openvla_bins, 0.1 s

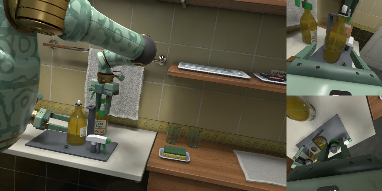R -167 59 1144, -12 96 24, 86 22 -45, 35. L -323 120 1166, 94 27 22, 16 25 -96, 110. Base. Camera 1369, 13 -96 -24

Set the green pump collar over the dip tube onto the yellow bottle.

127 121 127 133 88 118 71 130 129 129 128 128 128 255 128 128 128
